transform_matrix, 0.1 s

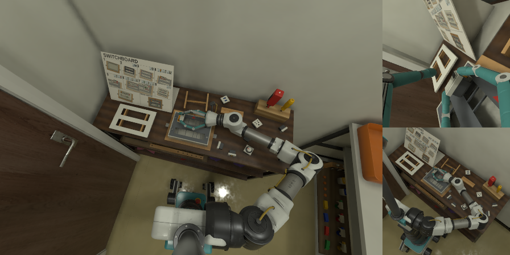R 551 87 108, 15 95 -28, -4 -28 -96, 44, tips 0 -27 200, 26 14 200, -26 14 200. Base. Camera 162 -2 953, 36 4 -93, 9 -100 0
matrix: 0.988 -0.043 0.149 0.551 -0.155 -0.276 0.948 0.087 0.000 -0.960 -0.280 0.108; gripper: 0.044; thumb: 0.000 -0.027 0.200; index: 0.026 0.014 0.200; middle: -0.026 0.014 0.200
base: 0.000 0.000 0.000

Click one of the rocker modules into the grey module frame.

matrix: 0.988 -0.044 0.150 0.551 -0.156 -0.276 0.948 0.087 0.000 -0.960 -0.280 0.107; gripper: 0.029; thumb: 0.000 -0.028 0.200; index: 0.004 0.011 0.195; middle: -0.004 0.011 0.195
